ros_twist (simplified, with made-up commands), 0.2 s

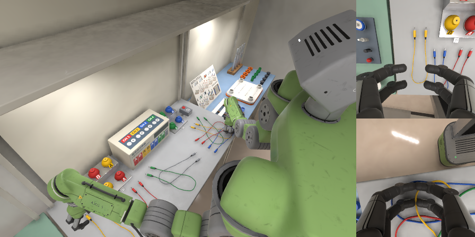R 294 -588 3, -24 2 -97, 12 99 -1, 0, tips 18 -6 133, 18 5 133, -18 8 131, -18 -8 131. L 534 362 187, 0 0 -100, 0 -100 0, 33, tips 18 25 131, 18 -24 130, -18 -24 130, -18 24 130. Base. Camera 112 393 977, 41 -61 -68, -82 -58 3

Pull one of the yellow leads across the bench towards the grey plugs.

right_twist: {linear: {x: 0.000, y: 0.000, z: 0.000}, angular: {x: 0.00, y: 0.00, z: 0.00}}
right_gripper: {position: 0.000}
right_thumb: {thumb_x: 0.000, thumb_y: 0.009, thumb_z: -0.018}
right_index: {index_x: 0.000, index_y: -0.028, index_z: -0.026}
right_middle: {middle_x: 0.000, middle_y: -0.043, middle_z: -0.022}
right_ring: {ring_x: 0.000, ring_y: 0.044, ring_z: -0.022}
left_twist: {linear: {x: 0.000, y: 0.000, z: 0.000}, angular: {x: 0.00, y: 0.00, z: 0.00}}
left_gripper: {position: 0.033}
left_thumb: {thumb_x: 0.000, thumb_y: 0.000, thumb_z: 0.000}
left_index: {index_x: 0.000, index_y: 0.000, index_z: 0.000}
left_middle: {middle_x: 0.000, middle_y: 0.000, middle_z: 0.000}
left_ring: {ring_x: 0.000, ring_y: 0.000, ring_z: 0.000}
cmd_vel: {linear: {x: 0.000, y: 0.000}, angular: {z: 0.00}}
